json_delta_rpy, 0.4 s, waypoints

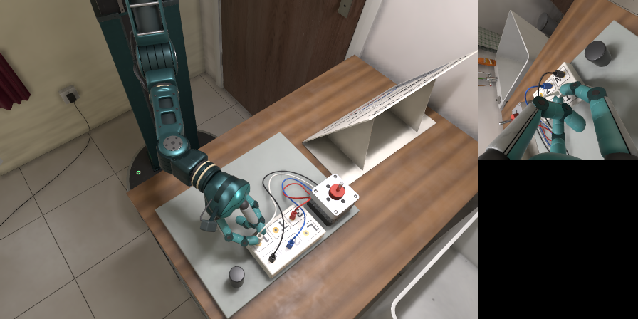R 631 38 951, 67 35 -65, -58 -30 -76, 21, tips 0 29 104, 11 7 149, -12 7 149. Base. Camera 820 -107 1607, -48 24 -84, 41 91 2

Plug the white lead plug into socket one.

{"arm": {"position": {"x": 0.2, "y": 0.9, "z": -6.7}, "rotation": {"roll": 1.2, "pitch": 1.1, "yaw": 0.0}, "grip": 0.04, "thumb": {"thumb_x": 0.0, "thumb_y": -0.1, "thumb_z": -0.2}, "index": {"index_x": -13.6, "index_y": -7.8, "index_z": -8.7}, "middle": {"middle_x": 13.9, "middle_y": -8.0, "middle_z": -8.9}}}
